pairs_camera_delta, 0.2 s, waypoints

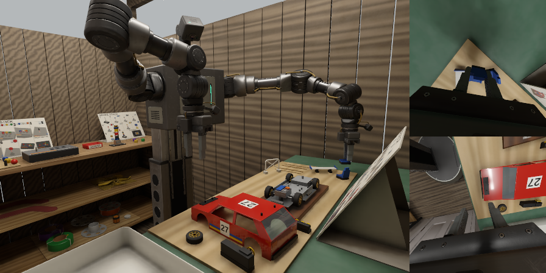R -30 55 750, 3 99 15, 75 8 -66, 47. L 650 94 1077, 4 99 15, -22 16 -96, 31. Base. Camera 1215, -3 -99 -16

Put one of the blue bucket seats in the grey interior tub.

R: position x=+0 y=+0 z=+0 rotation rx=+0.1 ry=-0.1 rz=+0.5 | L: position x=-87 y=-12 z=-69 rotation rx=-0.3 ry=-17.4 rz=-2.3 grip=-31 | base forward=+0 left=+0 turn_left=+0.0
